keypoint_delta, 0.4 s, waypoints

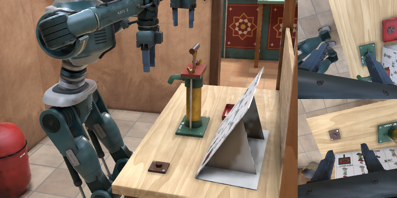R -9 350 1185, 0 100 0, 27 0 96, 53. L 144 307 1671, 1 100 0, 72 -1 -69, 76. Base. Camera 681, -1 37 93, 100 3 0

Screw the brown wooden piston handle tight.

done
